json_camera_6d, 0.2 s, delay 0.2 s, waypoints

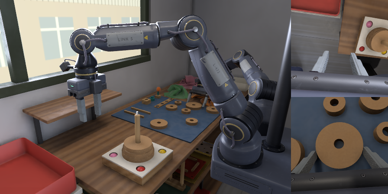R 352 48 1548, -36 92 -15, -77 -21 60, 110. L -171 54 690, 1 94 33, 56 -28 78, 50. Base. Camera 591, 0 -94 -34
{"right": {"position": [0.352, 0.048, 1.548], "rotation": [-0.522, -0.326, -0.788, -0.775, -0.206, 0.598], "gripper": 0.110}, "left": {"position": [-0.171, 0.054, 0.690], "rotation": [-0.825, -0.179, 0.536, 0.565, -0.282, 0.775], "gripper": 0.050}, "base": [0.000, 0.000, 0.000]}

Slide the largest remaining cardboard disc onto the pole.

{"right": {"position": [0.352, 0.048, 1.549], "rotation": [-0.522, -0.325, -0.788, -0.774, -0.207, 0.598], "gripper": 0.104}, "left": {"position": [-0.172, 0.053, 0.690], "rotation": [-0.821, -0.190, 0.538, 0.571, -0.280, 0.772], "gripper": 0.050}, "base": [0.001, 0.001, 0.000]}
